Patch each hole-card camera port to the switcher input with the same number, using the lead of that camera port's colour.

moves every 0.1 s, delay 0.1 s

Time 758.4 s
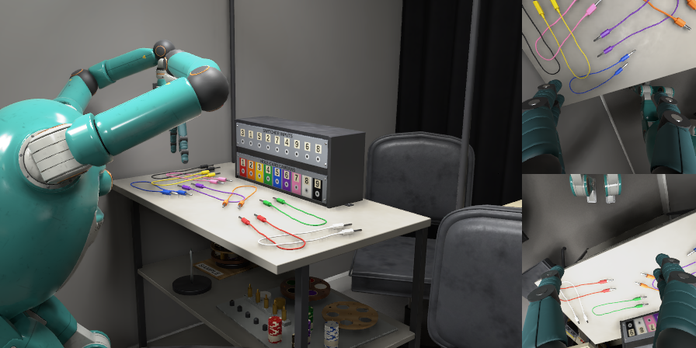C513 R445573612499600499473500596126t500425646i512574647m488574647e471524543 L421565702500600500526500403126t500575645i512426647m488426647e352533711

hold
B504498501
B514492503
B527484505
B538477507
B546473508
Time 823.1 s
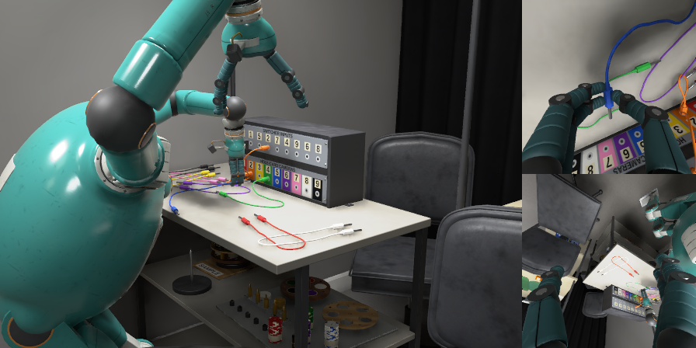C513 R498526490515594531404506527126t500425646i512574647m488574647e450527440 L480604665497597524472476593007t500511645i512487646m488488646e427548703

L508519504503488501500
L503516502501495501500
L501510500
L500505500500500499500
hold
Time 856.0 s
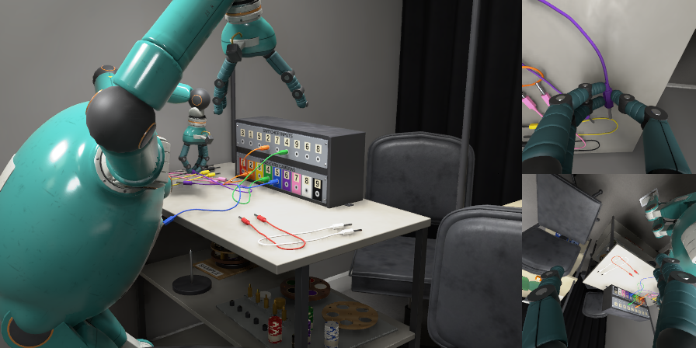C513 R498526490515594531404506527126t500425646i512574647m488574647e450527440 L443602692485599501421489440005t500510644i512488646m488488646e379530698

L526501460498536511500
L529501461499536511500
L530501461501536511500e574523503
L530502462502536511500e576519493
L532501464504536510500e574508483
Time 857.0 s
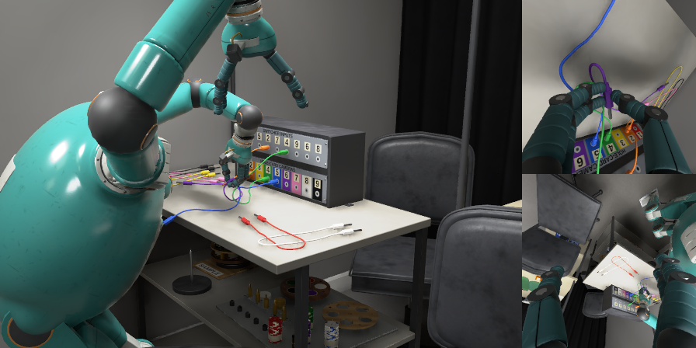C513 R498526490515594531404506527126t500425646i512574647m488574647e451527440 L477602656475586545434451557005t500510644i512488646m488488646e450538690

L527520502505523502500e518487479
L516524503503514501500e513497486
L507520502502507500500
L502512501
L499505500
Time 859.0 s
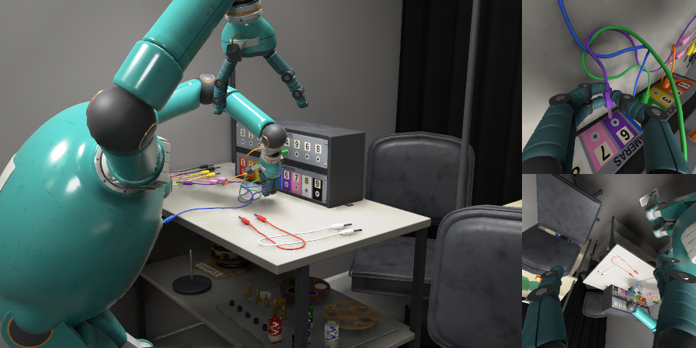C513 R498526490515594531404506527126t500425646i512574647m488574647e450527440 L503613673491580559461443572005t500510644i512488646m488488646e457536684

L509500512e501497498
L505499506e502499498
L502499503
hold
L500501500
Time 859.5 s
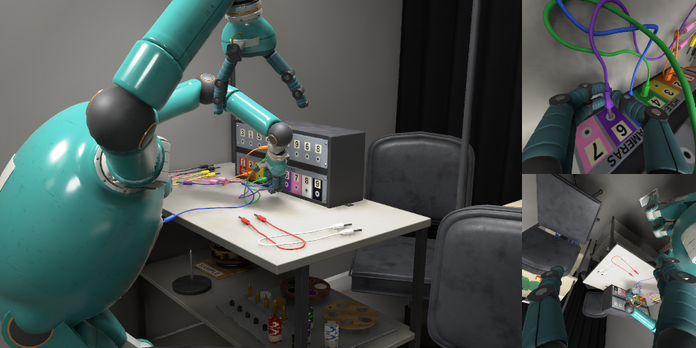C513 R498526490515594531404506527126t500425646i512574647m488574647e450527440 L508613679491580559461443572005t500510644i512488646m488488646e457536684

hold
hold
hold
L500500500499499502500
L501499501498497504500
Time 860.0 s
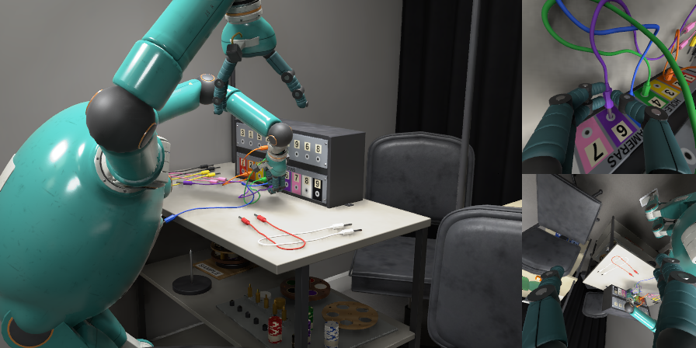C513 R498526490515594531404506527126t500425646i512574647m488574647e450527440 L508613679490580559461443572005t500510644i512488646m488488646e457536684

L502499502496495507500
L503500503494493509500
L503500502495494507500
L501500501497497505500
hold
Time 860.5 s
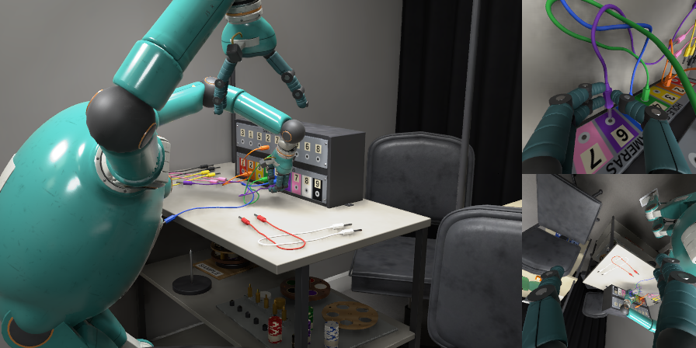C513 R498526490515594531404506527126t500425646i512574647m488574647e450527440 L509613680475582551461443573005t500510644i512488646m488488646e460538681

hold
hold
L502500501
L504500502
L504500503500499500500
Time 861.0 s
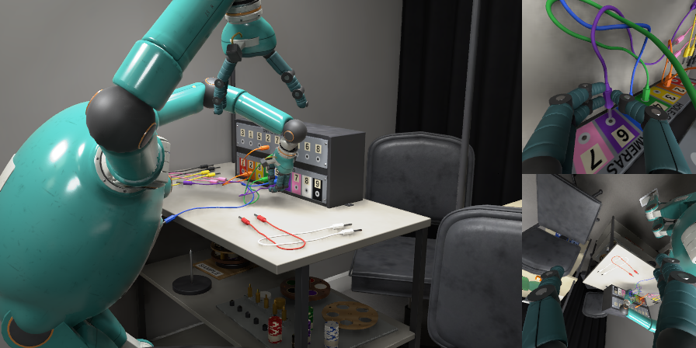C513 R498526490515594531404506527126t500425646i512574647m488574647e450527440 L509613680474582550462443573005t500510644i512488646m488488646e461538681

L503500503
L503500502
L504500502
L504500503
L503500503
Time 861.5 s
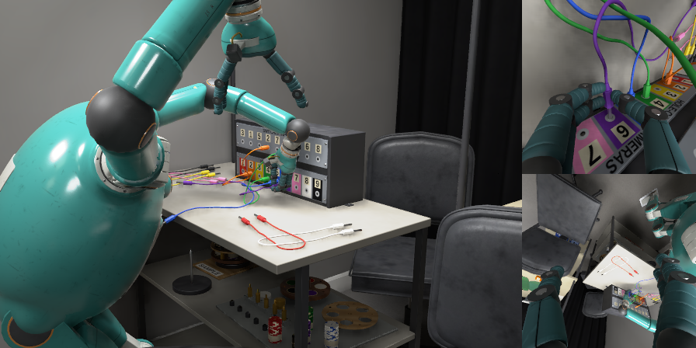C513 R498526490515594531404506527126t500425646i512574647m488574647e450527440 L511613681473582550461443573005t500510644i512488646m488488646e462539680

hold
hold
hold
L504500503
L507500505
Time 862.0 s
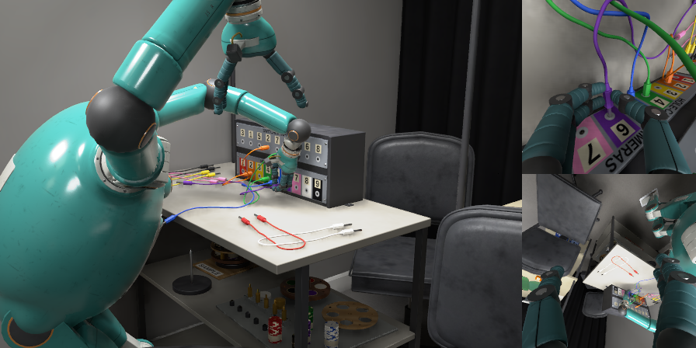C513 R498526490515594531404506527126t500425646i512574647m488574647e450527440 L512613682473582550461443573005t500510644i512488646m488488646e462539680

L508500506
L509500507
L509500507
L509500507
L509500507
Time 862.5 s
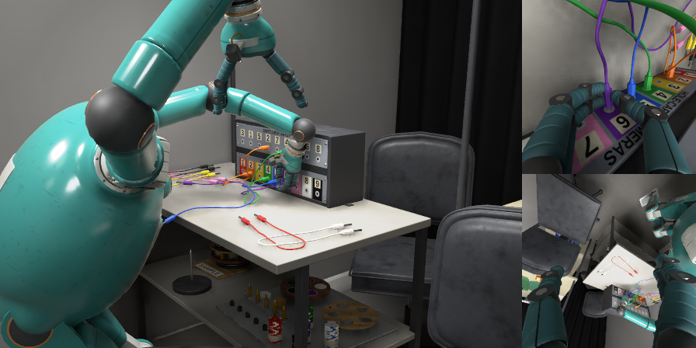C513 R498526489515594531404506527126t500425646i512574647m488574647e450527440 L515613685473582550462443573005t500510644i512488646m488488646e464541678

L509500507
hold
hold
hold
L502500501
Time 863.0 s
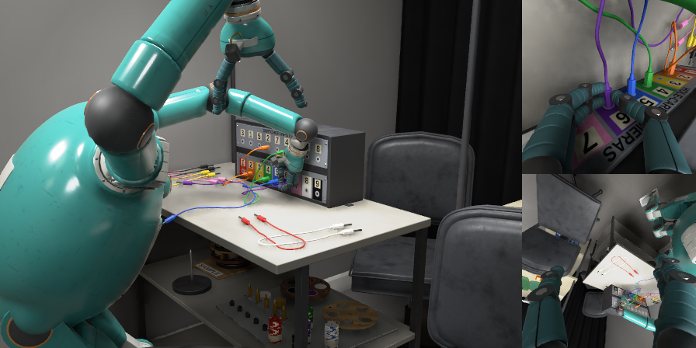C513 R498526489515594531404506527126t500425646i512574647m488574647e450527440 L517613686472582549462443573005t500510644i512488646m488488646e465542677

L499500499
L499500499
L499500499
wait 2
Li500522489
Lt500480489i500516493m500518492
Lt500495497i500504498m500505497
Lt500507501i500495501m500496500
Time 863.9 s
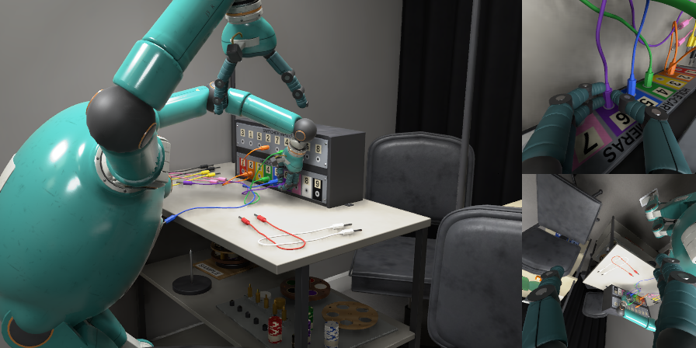C513 R498526490515594531404506527126t500425646i512574647m488574647e450527440 L516613686474582550461443573006t500511644i512488646m488488646e464541678

Lt500508501i500494501m500494500
Lt500508501i500494501m500494501
Li500497500m500497500
Lt500501500i500499500
L500499500t500502500i500497500m500497500
L501496498t500502500
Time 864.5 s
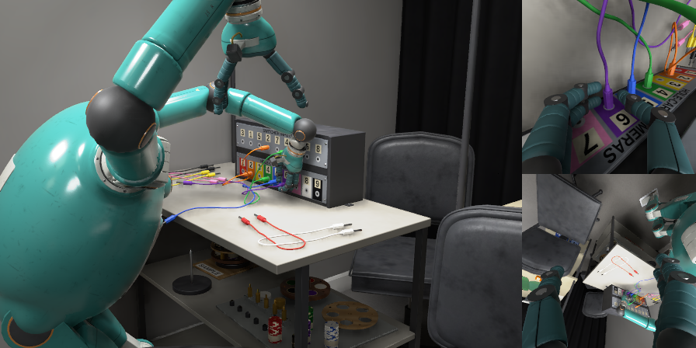C513 R498526490515594531404506527126t500425646i512574647m488574647e450527440 L516613685473582550461443573021t500520646i512482647m488482646e464541678

L501493495
L501489490
L499485486e501487494
L492484481e498487498
L485485476e495487501
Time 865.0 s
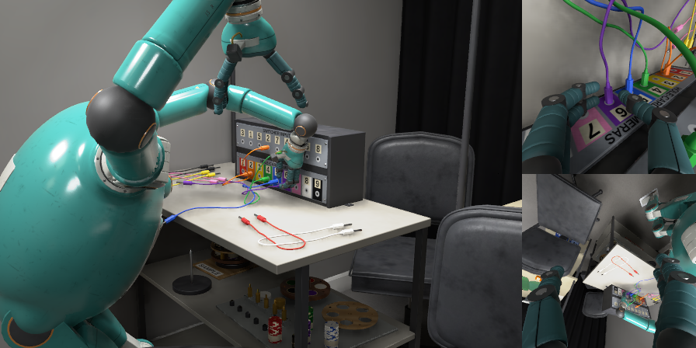C513 R498526490515594531404506527126t500425646i512574647m488574647e450527440 L516609682474583550461444573026t500522646i512479647m488479647e464538677

L479488474
L477491475
L484492485
L495489495
L499479500e496483496
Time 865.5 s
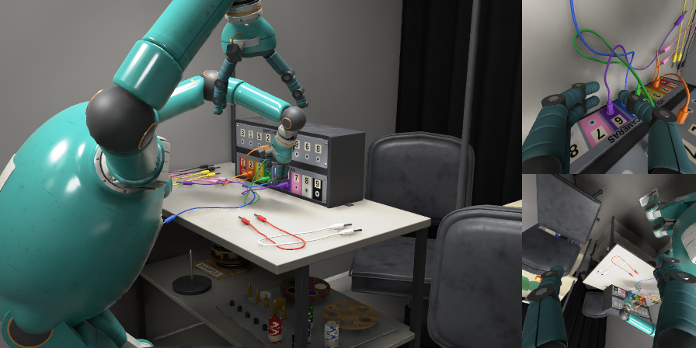C513 R498526490515594531404506527126t500425646i512574647m488574647e450527440 L507602670474582550461443573026t500522646i512479647m488479647e461532678

L499468502499500500500e492474495
L494463509498503499500e482481508
L487463519497507499500
L479468532494512498500
L472475542491518496500
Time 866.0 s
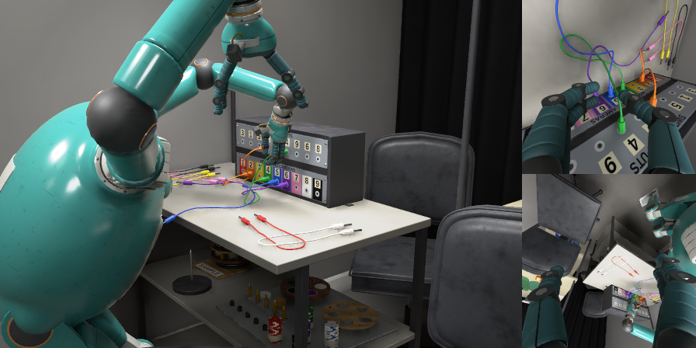C513 R498526489515594531404506527126t500425646i512574647m488574647e450527440 L504585674477584549465446576026t500522646i512479647m488479647e453523681

L468485547489521496500
L468495548489523497500
L468502549489524499500
L468507549488523500500
L468516549487523501500
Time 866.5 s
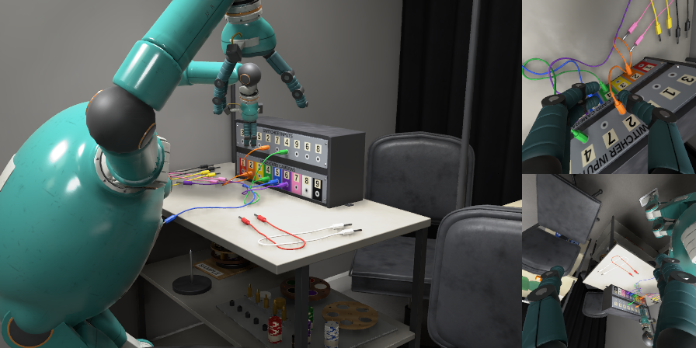C513 R498526490515594531404506527126t500425646i512574647m488574647e450527440 L488579698500593536496464593026t500522646i512479647m488479647e417527700

L468524549488524502500
L468530549488524502500
L468532548488524503500
L470533546490522504500
L474532541491520505500
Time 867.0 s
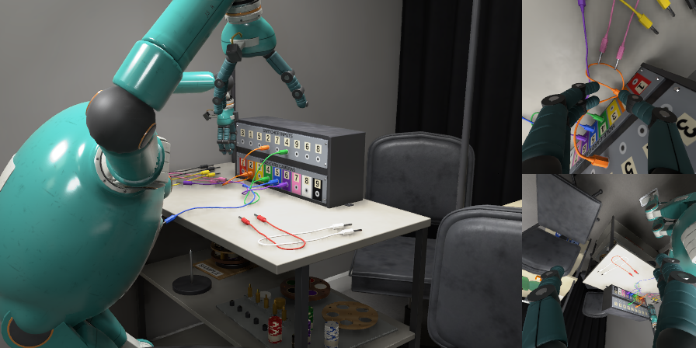C513 R498526490515594531404506527126t500425646i512574647m488574647e450527440 L471592724507599510538488592026t500522646i512479647m488479647e393535703

L482530529494515504500
L490526517497510502500
L495518507
L498509502
L500503500
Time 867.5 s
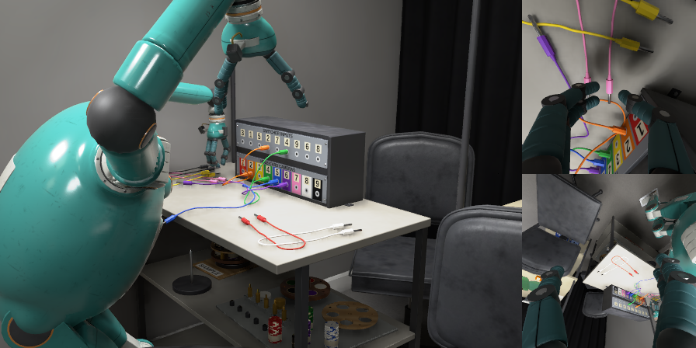C513 R498526490515594531404506527126t500425646i512574647m488574647e450527440 L462607738503600498559500581026t500522646i512479647m488479647e395537704

L500501500
hold
hold
L501504499
L501508499
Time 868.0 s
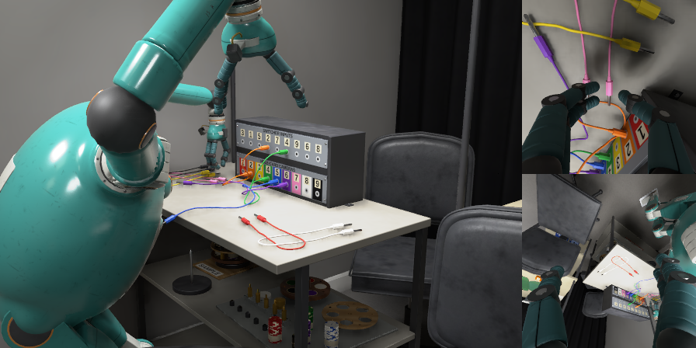C513 R498526490515594531404506527126t500425646i512574647m488574647e450527440 L462608738503600498559499581026t500522646i512479647m488479647e395537704

L503512499
L504514498
L504514498
L504514498
L503513499
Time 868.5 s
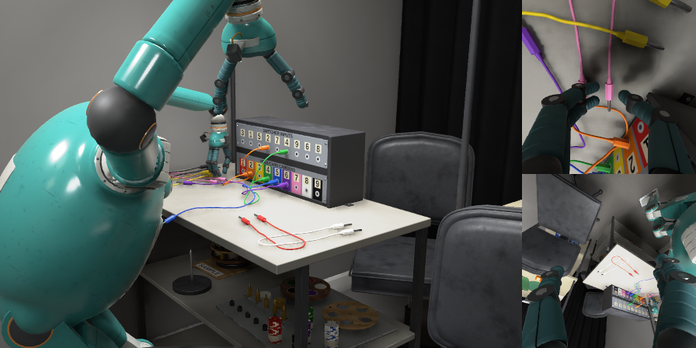C513 R498526490515594531404506527126t500425646i512574647m488574647e450527440 L464615737503600498559500581026t500522646i512479647m488479647e397538704

L500512500
L499509500
L500506500
hold
L500501500500500501500
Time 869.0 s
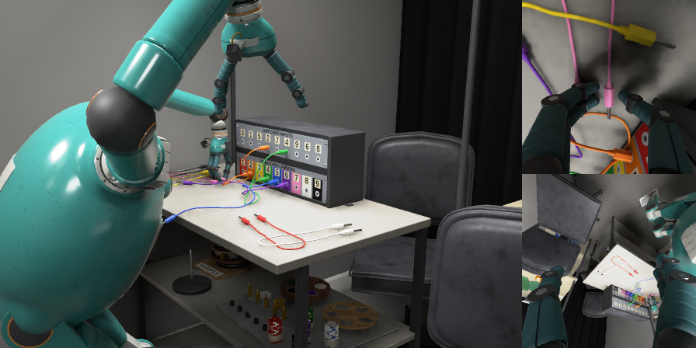C513 R498526490515594531404506527126t500425646i512574647m488574647e450527440 L464620737503600498559500581026t500522646i512479647m488479647e399539705

Lt500496500i500504500m500504500
Lt500495500i500505500m500505500
Lt500495500m500505500
Lt500495500i500505500m500505500
Lt500495500i500505500m500505500
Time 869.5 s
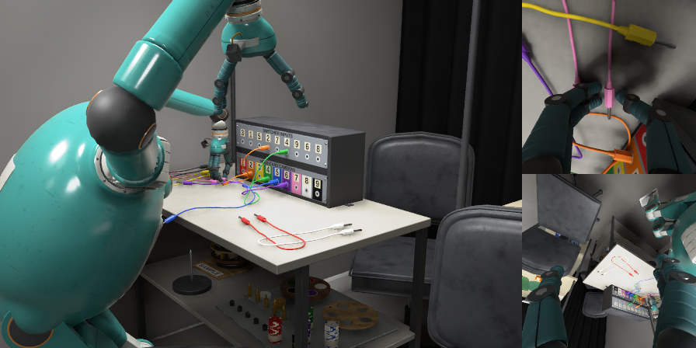C513 R498526490515594531404506527126t500425646i512574647m488574647e450527440 L464620737502600498559500581017t500517646i512483646m488483647e399539705

Lt500495500i500505500m500505500
Lt500499500i500505500m500505500
Lt500488495i500508497m500508497
Lt500477488i500517492m500517492
Lt500468480i500523488m500523487
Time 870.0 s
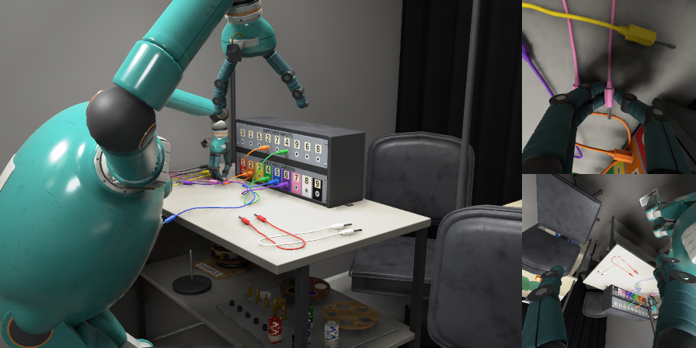C513 R498526490515594531404506527126t500425646i512574647m488574647e450527440 L464620737502600498559500581009t500514646i512487647m488488647e399539705

Lt500470481
Lt500470482i500523488m500523488
Li500524488
Lt500475487i500520491m500520491
Lt500479490i500517493m500517493
L500500500
L500496500t500476487i500519491m500519491
L500489500
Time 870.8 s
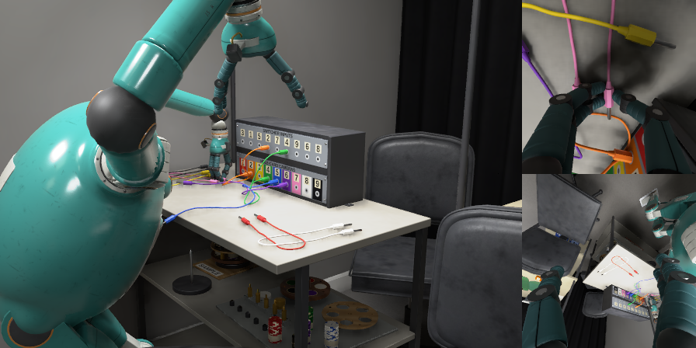C513 R498526490515594531404506527126t500425646i512574647m488574647e450527440 L464620737502600498559500581008t500513645i512487646m488488646e399539705

L500477497500499499500t500478489i500517492m500517492
L501466491500497500500
L502461479500492500500
L506460467499485500500
L510460458499478500500t500477488i500518491m500518491
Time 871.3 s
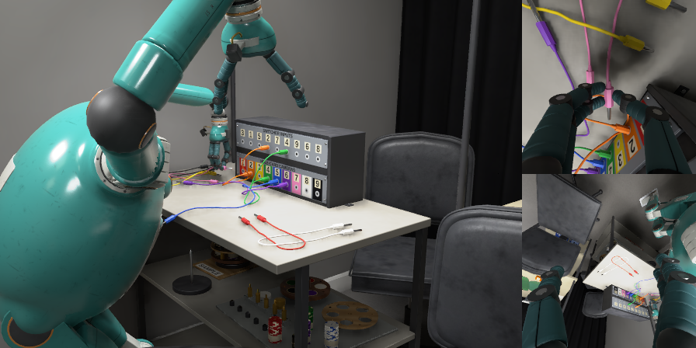C513 R498526490515594531404506527126t500425646i512574647m488574647e450527440 L465606732503600498554500584008t500513645i512487646m488488646e394537704

L516460452500474500500t500474486i500521490m500521490
L521461452500472500500t500472484i500523489m500523489
L525464453499471500500t500470482i500524488m500524488
L529474456499470500500
L533486459499470500500e534489498
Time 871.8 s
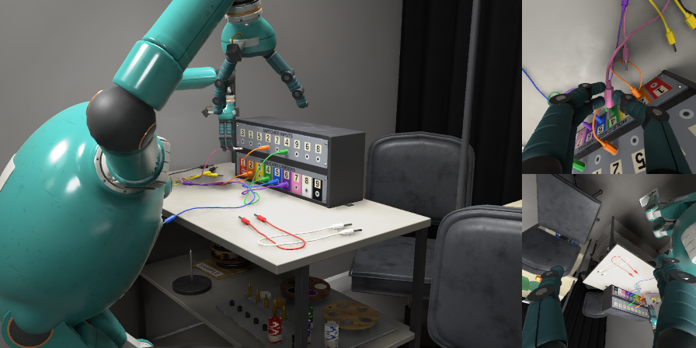C513 R498526490515594531404506527126t500425646i512574647m488574647e450527440 L472586710503600500515499599007t500512645i512487646m488488646e397534703

L538497465499471500500e539489496
L542503472499471500500e543492494
L541510483499474500500t500476487i500520491m500520491e542494492
L537512494500478500500t500479489i500517492m500517492e536498492
L525508500500485500500t500478488i500518491m500518491
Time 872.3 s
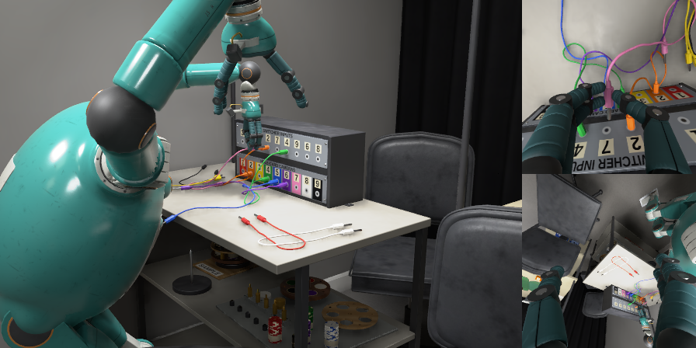C513 R498526490515594531404506527126t500425646i512574647m488574647e450527440 L494583690502600501457500590007t500512645i512487646m488488646e418529701

L512503502500493499500t500478489i500518492m500518492
L504500502t500479489i500517492m500517492
L501500501
L500500500500500500500
hold
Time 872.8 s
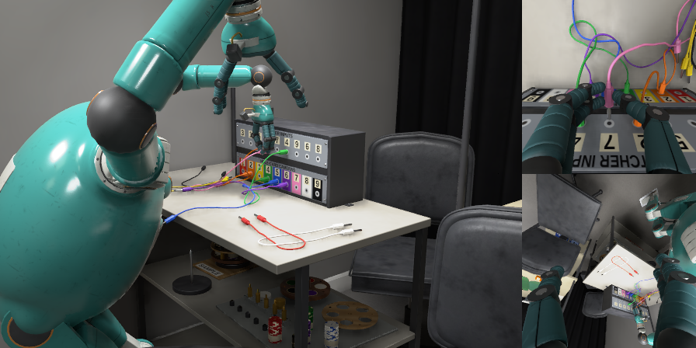C513 R498526490515594531404506527126t500425646i512574647m488574647e450527440 L501585691503600501445500583008t500512645i512487646m488488646e425530699

L500500500
L502500501
L503500503
L504500503
L504500503
L504500503
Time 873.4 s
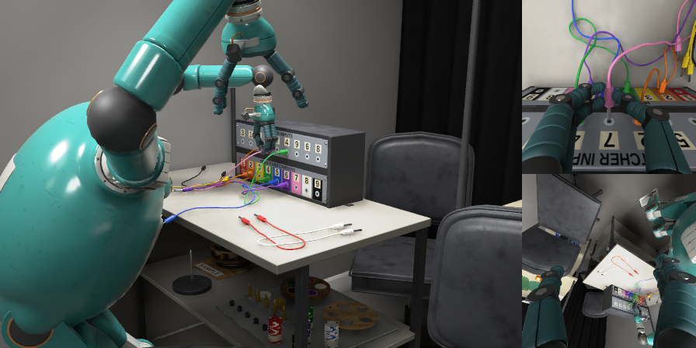C513 R498526490515594531404506527126t500425646i512574647m488574647e450527440 L502585692502600501445500583008t500512645i512487646m488488646e426530699

L504500503
L504500503
L504500503
hold
hold
